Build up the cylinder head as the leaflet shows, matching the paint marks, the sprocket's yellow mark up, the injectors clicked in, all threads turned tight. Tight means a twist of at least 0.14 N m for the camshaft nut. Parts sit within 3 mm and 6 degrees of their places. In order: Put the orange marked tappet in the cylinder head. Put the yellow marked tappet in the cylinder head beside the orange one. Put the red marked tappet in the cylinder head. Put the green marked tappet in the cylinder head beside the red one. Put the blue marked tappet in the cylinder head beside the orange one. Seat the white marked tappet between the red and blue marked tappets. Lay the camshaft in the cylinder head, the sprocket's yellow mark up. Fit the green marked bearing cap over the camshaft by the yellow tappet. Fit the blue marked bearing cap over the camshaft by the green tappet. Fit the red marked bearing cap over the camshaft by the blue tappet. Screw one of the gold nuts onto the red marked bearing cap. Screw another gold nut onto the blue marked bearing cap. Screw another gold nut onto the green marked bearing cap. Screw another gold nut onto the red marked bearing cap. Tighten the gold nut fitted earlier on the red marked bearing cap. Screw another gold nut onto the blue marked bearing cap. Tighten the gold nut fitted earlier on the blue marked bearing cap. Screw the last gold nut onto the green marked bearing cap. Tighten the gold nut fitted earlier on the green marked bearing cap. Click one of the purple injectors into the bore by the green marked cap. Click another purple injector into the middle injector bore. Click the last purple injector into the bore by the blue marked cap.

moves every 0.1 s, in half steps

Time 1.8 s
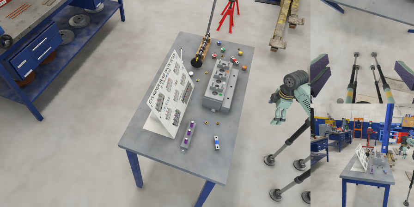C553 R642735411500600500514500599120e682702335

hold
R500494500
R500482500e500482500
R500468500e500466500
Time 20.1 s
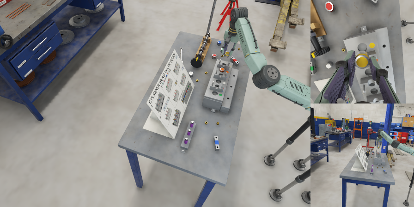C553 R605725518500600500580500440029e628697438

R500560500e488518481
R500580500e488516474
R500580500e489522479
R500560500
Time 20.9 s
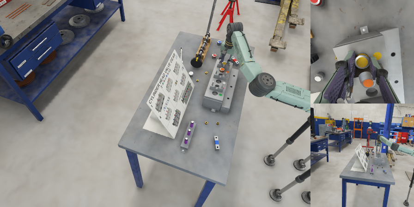C553 R605747518500600500580500440029e625705433

hold
hold
R500502500500500500510
R500502500500500500508
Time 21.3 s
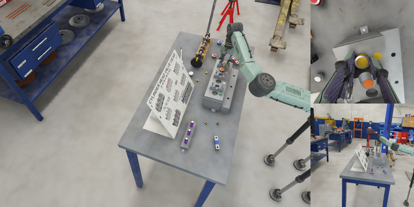C553 R605747518500600500580500440032e624706432

hold
hold
hold
hold
R500468500
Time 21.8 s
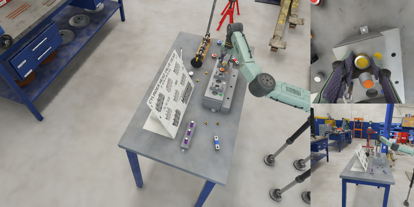C553 R605747518500600500580500440037e624706432

R500438500e511464513
R500414500e517454514
R499412496500500500509e517456514
R490428481e512464501
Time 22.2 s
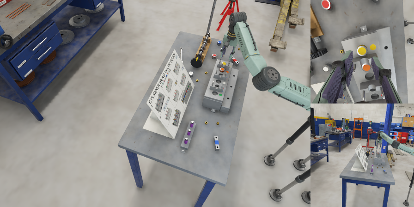C553 R605729518500600500580500440040e627698435

R477450460
R459470429
R448478406
R443486394e490496420
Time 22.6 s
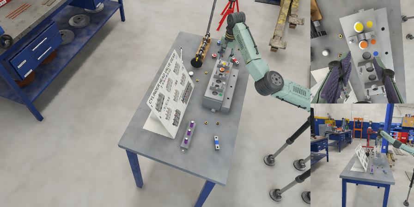C553 R596722501500600501580501440046e627695425

R443490394e496494421
R441496394e497500425
R444502398e498508432
R460514427e497510452
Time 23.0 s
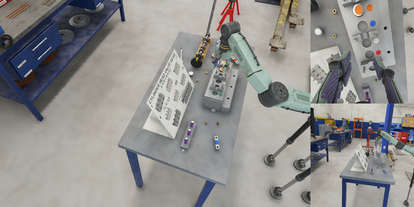C553 R584722479500600501580500440046e626695409

R474520453498500500500e500510465
R489516479
hold
hold
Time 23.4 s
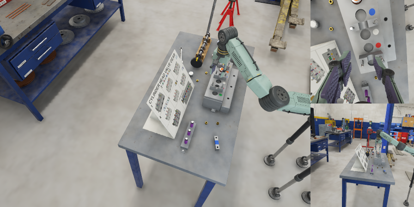C553 R582725475500600500580500440046e626696404

hold
B500499497
B502494487
B504488473
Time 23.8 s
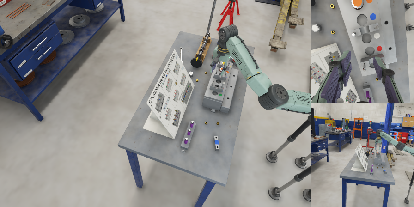C553 R583724478500600500579500439046e626696407

B505482459
B506477447
B506472438
B507470433
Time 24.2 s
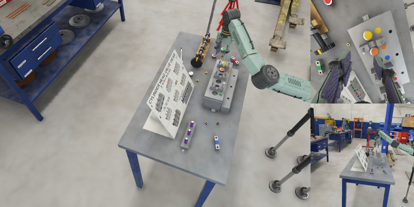C553 R597725520500600500567500426046e626696437

B508468428
B508468428
B507470432
B506473438
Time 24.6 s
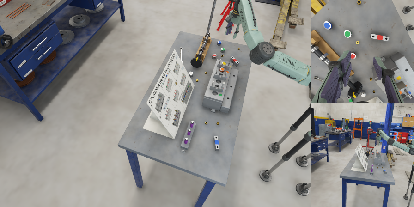C553 R620725563500600500552500415046e635696480

B505477446
B505482458
B504487471
B502493485
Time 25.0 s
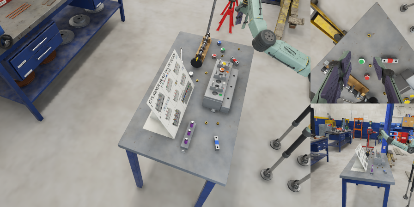C553 R642725590500600499540500408046e645696505

hold
hold
hold
hold
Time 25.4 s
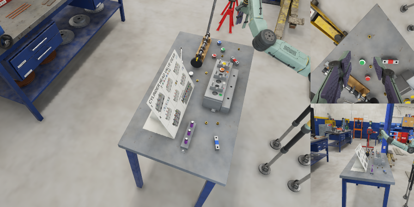C553 R642725590500600500540500408046e646696506

hold
hold
R497500497
R482500488500494500500
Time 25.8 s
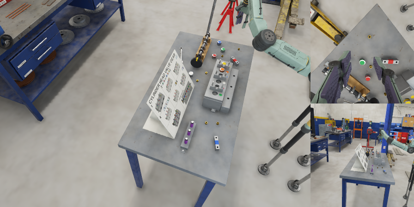C553 R642725590500600500540500408046e646696506

R461500474500486500500
R435500460500476500500
R419500450500470500500e486500456
R411502444500468500500e486498454
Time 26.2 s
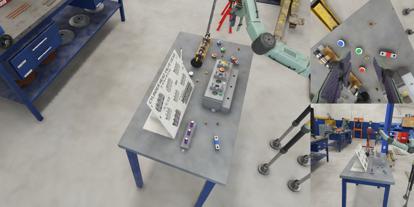C553 R628725581500600500556500417046e643697500

R416506445500470500500e487502458
R420528448500472500500e485514459
R427554454500474500500e481528459
R435576460500478500500e483526457
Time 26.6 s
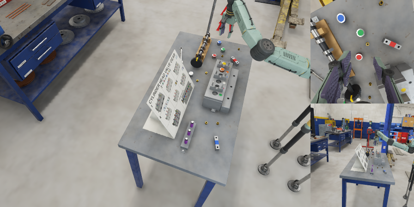C553 R611733570501600500572500430046e640700491

R446586467500482502500e487520458
R454592470500484502500e488526464
R462586477500486500500
R474574481500490500500
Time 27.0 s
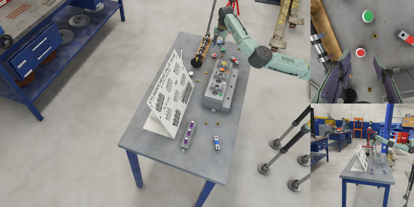C553 R603750565500600500579500438046e637706483

R486550490
R495524497500498502500
hold
hold
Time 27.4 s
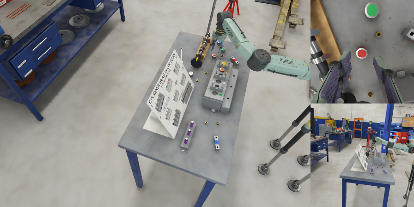C553 R601756563500600500580500440046e636710482

hold
R500514500
R498530501
R498542501
R500540500
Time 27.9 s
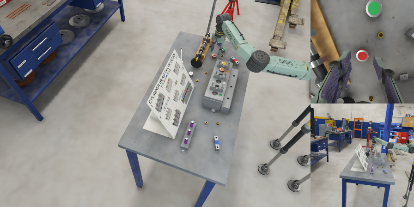C553 R601762564500600500580500440046e636713482

R500536500e497514495
R500530500502500500476e497510495
R500520500e499504494
Re498506500
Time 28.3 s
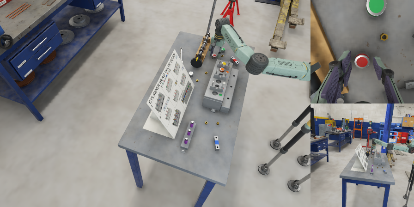C553 R601768564500600500580500440045e635715480

R500500500
hold
hold
hold
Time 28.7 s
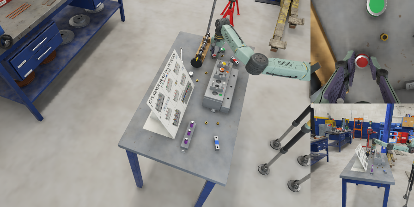C553 R601768564500600500580501440029e635716480

hold
R500490500500500500490
R500476500
R500464500
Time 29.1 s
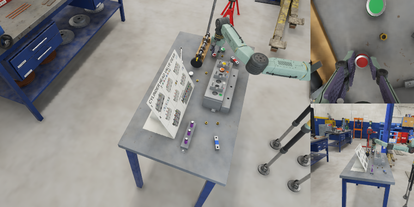C553 R601767564500600500580500440029e635715480

R499456496
R496442481e504468491
R493426461e506458475
R490418436e507458454
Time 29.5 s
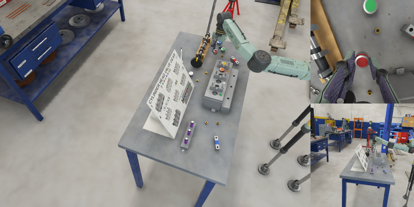C553 R600754559499600500580501440029e636709478

R486418419499500498500e509462445
R483414406e513458437
R484416404e517460436
R484424402e519466437
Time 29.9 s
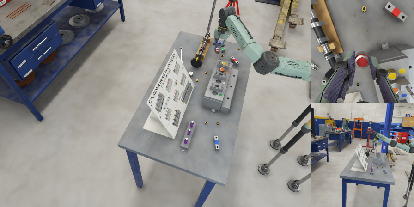C553 R597736541500600500580500440029e639700465

R483432399e518472441
R482440393e522476433
R482452387e524482432
R479466380e525490430
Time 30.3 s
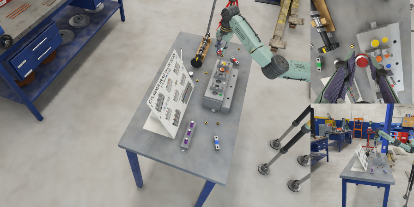C553 R593723518500600500580500440029e644695450

R479478380e527496430
R480490378e534492428
R480498378e539484431
R480506378e538492435
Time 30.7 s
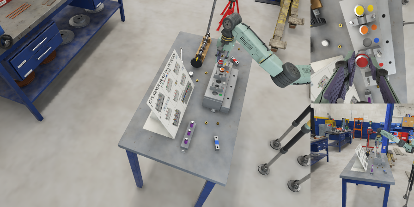C553 R589720492500600500580500440029e651693435

R480512384e532506442
R485520416e520514458
R492522449e513514472
R495516476e505508487
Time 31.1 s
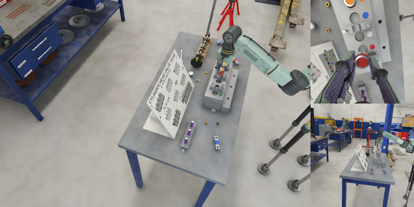C553 R586724473500600500580500440029e656695425

hold
R500500500
hold
R500504500
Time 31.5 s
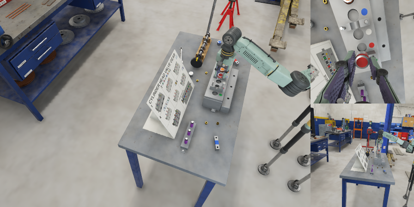C553 R586725472500600500580500440029e656696425

R500530502
R500558502
R500578500e506532477
R502580500502502500500e511514478
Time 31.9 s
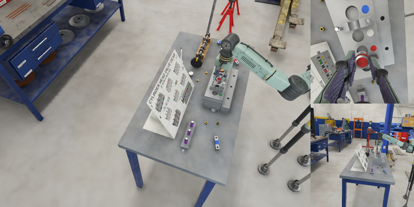C553 R586736472500600500580500440029e656701422

R501560502e510502486
R500536500e504506491
R500522500
R500520500
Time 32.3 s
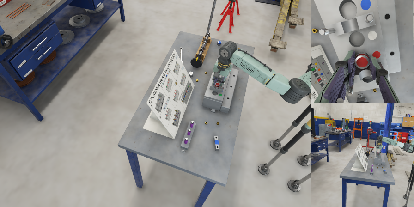C553 R586745472500600501579500439029e657702419

R500512500
hold
hold
R500502500500500500510
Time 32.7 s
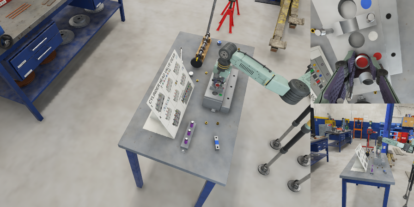C553 R586747472500600501579500439029e657703419

R500502500498500500508
hold
hold
hold
hold
